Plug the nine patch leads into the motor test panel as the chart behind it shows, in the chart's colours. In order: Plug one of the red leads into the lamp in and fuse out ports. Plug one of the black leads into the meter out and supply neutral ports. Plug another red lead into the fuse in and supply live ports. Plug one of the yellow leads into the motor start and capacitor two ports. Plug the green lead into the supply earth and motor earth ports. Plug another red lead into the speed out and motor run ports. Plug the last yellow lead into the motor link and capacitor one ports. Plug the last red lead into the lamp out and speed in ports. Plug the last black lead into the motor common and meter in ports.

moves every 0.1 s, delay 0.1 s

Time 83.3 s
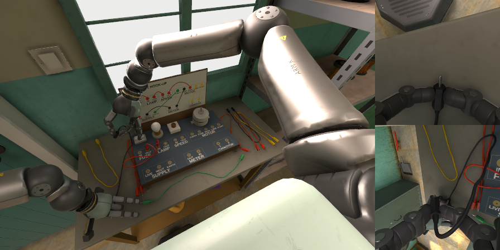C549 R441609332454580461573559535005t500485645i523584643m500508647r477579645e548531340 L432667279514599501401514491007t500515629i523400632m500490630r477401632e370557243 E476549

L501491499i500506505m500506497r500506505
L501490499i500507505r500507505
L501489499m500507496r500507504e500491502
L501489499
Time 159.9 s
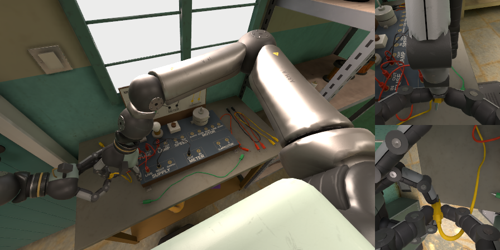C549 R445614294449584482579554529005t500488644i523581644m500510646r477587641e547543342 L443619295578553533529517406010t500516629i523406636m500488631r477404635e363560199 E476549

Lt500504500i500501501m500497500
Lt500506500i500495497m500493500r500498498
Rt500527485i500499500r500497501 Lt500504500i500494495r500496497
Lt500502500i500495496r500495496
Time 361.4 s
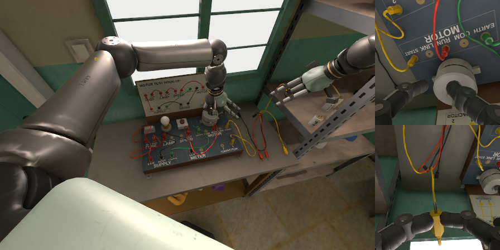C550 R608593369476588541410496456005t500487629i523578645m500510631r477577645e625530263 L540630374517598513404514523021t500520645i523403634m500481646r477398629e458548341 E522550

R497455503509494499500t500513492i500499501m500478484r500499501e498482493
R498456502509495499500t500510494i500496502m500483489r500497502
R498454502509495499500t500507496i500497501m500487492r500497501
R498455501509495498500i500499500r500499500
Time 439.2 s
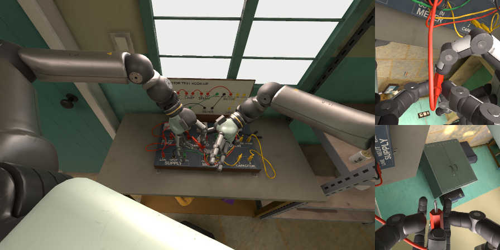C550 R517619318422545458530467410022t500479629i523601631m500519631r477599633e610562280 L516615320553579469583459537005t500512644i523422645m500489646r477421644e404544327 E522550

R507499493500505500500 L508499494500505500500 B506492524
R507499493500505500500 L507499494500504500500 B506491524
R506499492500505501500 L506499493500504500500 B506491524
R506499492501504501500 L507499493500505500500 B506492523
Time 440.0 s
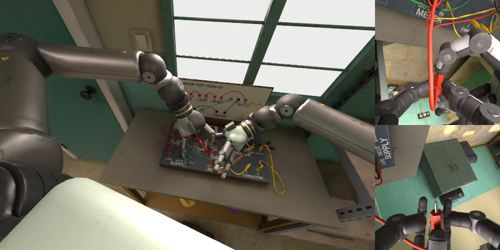C550 R522619313416545469517467407022t500479629i523601631m500519631r477599633e622569269 L521615316548579463588459525005t500512644i523422645m500489646r477421644e412542332 E522550

R504499493500504500500 L505499494500504500500 B505493519
R504499494500504500500 L504500495500503500500e508496504 B505494517
R504500494500503500500 L504500495500503500500 B504494516
R503499495500503500500 L503499495500503500500 B504495515
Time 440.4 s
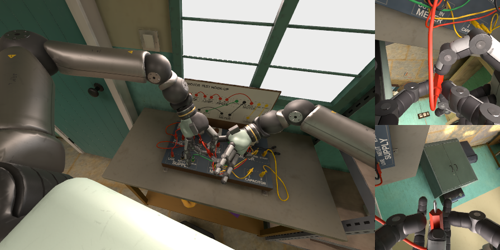C550 R524620311415545474511467406022t500479629i523601631m500519631r477599633e626571264 L523615314546579460589459520005t500512644i523422645m500489646r477421644e415542333 E522550

R502499495 L502499495500502500500 B503496513
R502499495500502500500 L502499496500502500500 B503496512
R502500496500502500500 L502499496500502500500 B502496510
R502500496500502500500 L502499496500502500500 B502497509
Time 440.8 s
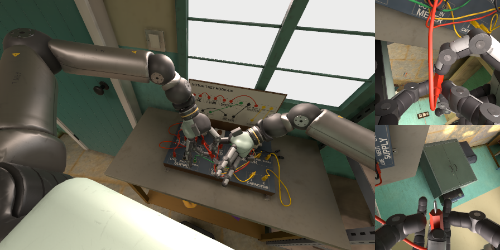C550 R525620310414545477508467406022t500479629i523601631m500519631r477599633e629572261 L525615312544579458590459517005t500512644i523422645m500489646r477421644e418541334 E522550

R502499497 L502500497 B502497507
R501499497501501500500 L501500498500501500500 B502498506
hold
B500499502
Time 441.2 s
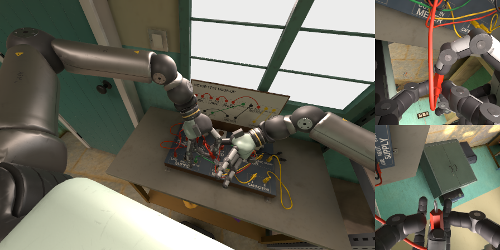C550 R526620309413545479506468406022t500479629i523601631m500519631r477599633e630573259 L525615312544579457590459515005t500512644i523422645m500489646r477421644e419541334 E522550

hold
L500499498
hold
R500499499
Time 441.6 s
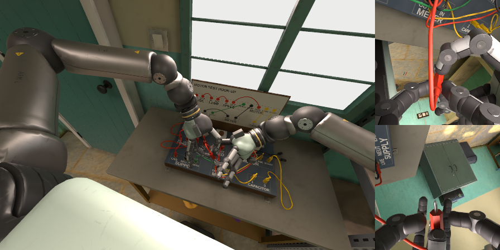C550 R526620309413545479506468406022t500479629i523601631m500519631r477599633e630573259 L525615312544579457590459515005t500512644i523422645m500489646r477421644e419541334 E522550

hold
hold
hold
hold
Re500503501 Le501503500
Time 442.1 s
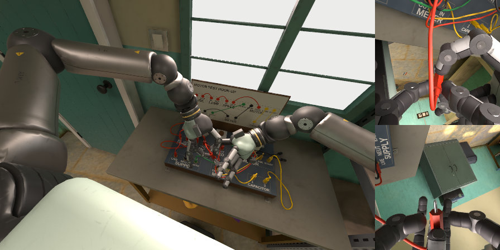C550 R526620309413545479506468406022t500479629i523601631m500519631r477599633e630573259 L525615312544579457590459515005t500512644i523422645m500489646r477421644e419541334 E522550

R500499499e500506501 L500499499e500505499
Re500507501 Le500506499
Re500505501 Le500505500
hold
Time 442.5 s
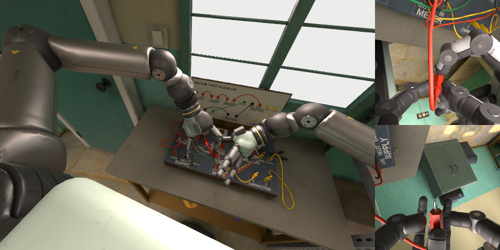C550 R526616309413545479506468406022t500479629i523601631m500519631r477599633e631571259 L525611312544579457590459515005t500512644i523422645m500489646r477421644e419539334 E522550

hold
hold
hold
E497500
E481503
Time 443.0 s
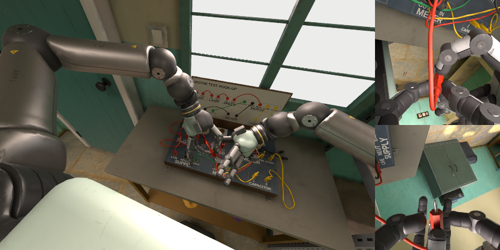C550 R526616309413545479506468406022t500479629i523601631m500519631r477599633e631571259 L525611312544579457590459515005t500512644i523422645m500489646r477421644e418539334 E522550

E455507
Lt500473485m500539473r500501501 E431511
E425511
E442509
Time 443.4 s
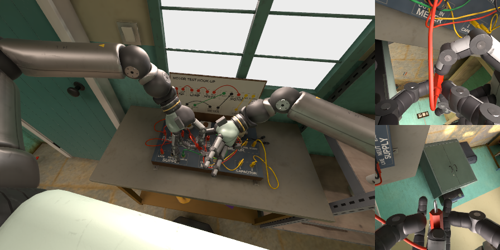C552 R510615312419545462524468409022t500479629i523601631m500519631r477599633e623571283 L509610314551579466585459532005t500512644i523422645m500489646r477421645e400539316 E511552

hold
hold
hold
hold
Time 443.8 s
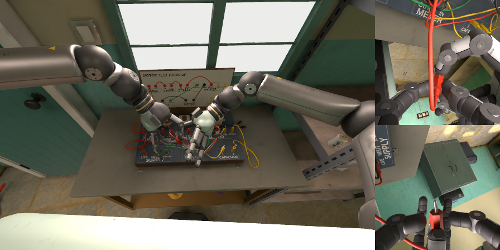C553 R497614312426545450538468413022t500479629i523601631m500519631r477599633e613570301 L496610314556579475579459545005t500512644i523422645m500489646r477422645e388538299 E502553

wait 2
R510502502 L497496507
R520505507501500499500 L495493516500500501500
R529507512504498496500 L496495525500499505500
R535509515508496492500 L499498533500499510500
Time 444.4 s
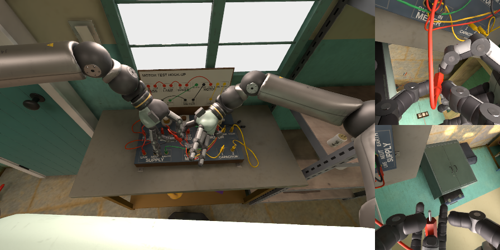C553 R503616314427547450538468413022t500479629i523601631m500519631r477599633e615568300 L494608319555580475579460546005t500512644i523422645m500489646r477422645e390536300 E502553

R541509519510496490500 L501502541499499513500
R544510522510496489500 L503506544500498514500
R545510524510495489500 L504513544501498513500e550486524
R544510525511494489500 L503521541501498513500
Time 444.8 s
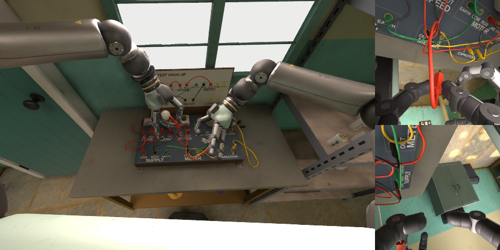C553 R518620322436561454539474412022t500479629i523601631m500519631r477599633e617559300 L494610335542587475584473547005t500512644i523422645m500489646r477422645e403531308 E502553

R543510526510494488500e490472508 L502531534501498513500
R542510526509495488500e489468508 L502538525501497513500
R541510528510495488500e484470508 L501542517501497513500
R540511529510494488500e483477509 L500541510502498513500
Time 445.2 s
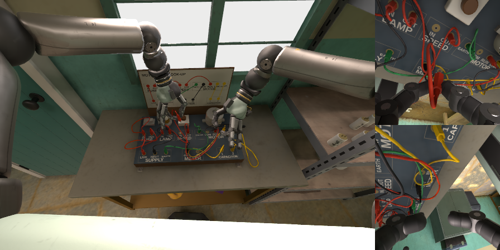C553 R537625334451577459543480412022t500479629i523601631m500519631r477599633e614547302 L495622350525594476586490550005t500512644i523422645m500489646r477422645e424530317 E502553

R538512530509494488500e478479511 L501537504502498513500
R538513532509494488500e475482512 L501533502502498512500
R536513535510494488500 L500526500502498508500
R533516536509494488500 L499520499501499503500
